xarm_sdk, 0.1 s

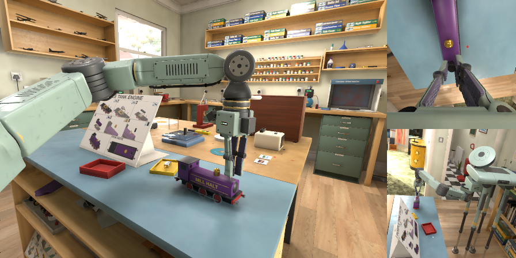R 694 -134 100, 0 0 -100, 98 -19 0, 14. Base. Camera 258 -315 294, 80 56 -20, 57 -82 2
arm.set_servo_cartesian([694.4, -134.1, 100.0, 179.8, 0.0, 78.8])
arm.set_gripper_position(97)
base.move(0.0, 0.0, 0.0)

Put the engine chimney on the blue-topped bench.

arm.set_servo_cartesian([693.0, -139.8, 107.0, 179.8, 0.0, 69.3])
arm.set_gripper_position(72)
